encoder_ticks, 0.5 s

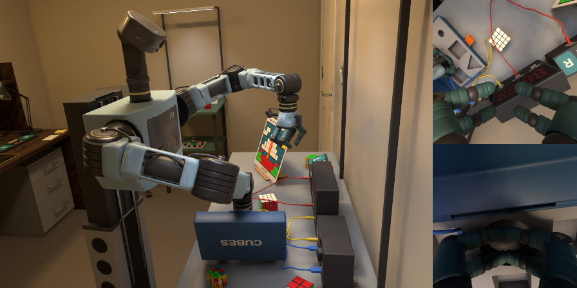R joints 81 5 -117 98 -105 65 95, 328 39 14, 1 0 -100, -100 -7 -1, 0, tips 19 -5 108, 19 6 108, -19 6 108, -19 -4 107. L joints 114 62 -106 111 -78 91 108, 442 265 269, 0 0 -100, 49 87 0, 23, tips 19 19 109, 19 -20 109, -19 -19 109, -19 20 109. Torso joints 720. Base. Camera 577 -913 701, -30 90 -32, 95 29 -8
2967,2106,720,3167,855,2784,3130,0,19,-5,108,19,6,108,-19,6,108,-19,-4,107,3340,2757,838,3305,1155,3079,3273,23,19,19,109,19,-20,109,-19,-19,109,-19,20,109,720,0,0,2048

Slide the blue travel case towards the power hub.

2962,2108,731,3115,877,2782,3097,0,19,2,103,19,-4,100,-19,-4,100,-19,4,100,3339,2756,838,3304,1155,3079,3272,23,19,19,109,19,-20,109,-19,-19,109,-19,19,110,720,0,0,2048
